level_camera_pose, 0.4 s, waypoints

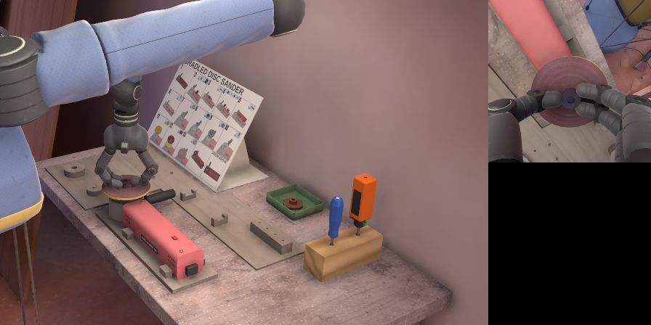R -260 928 1694, -1 100 -1, -100 -2 -3, 19, tips 0 -21 158, 15 19 160, -15 20 160. Base. Camera 1026, 2 45 89, 100 -5 0
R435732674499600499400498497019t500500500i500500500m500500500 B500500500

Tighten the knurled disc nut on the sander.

R435732674499600499400499499027t500495500i500504500m500505500
